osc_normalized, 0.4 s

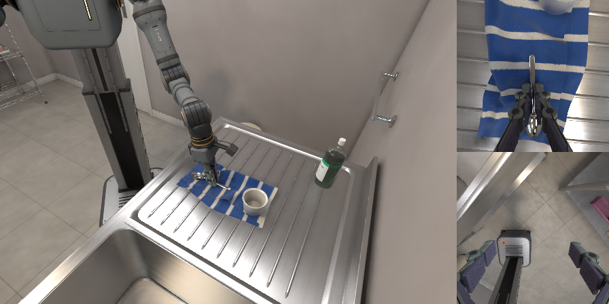R 642 -216 200, 0 0 -100, 0 -100 0, 106. L 560 351 25, 14 17 -97, 79 -61 0, 6. Camera 1059 226 601, -71 24 -67, 28 96 5

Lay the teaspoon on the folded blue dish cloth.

[0.000, 0.000, 0.000, 0.000, 0.000, 0.000, -1.00, -0.001, 0.005, 0.014, 0.000, 0.000, 0.000, 0.55]
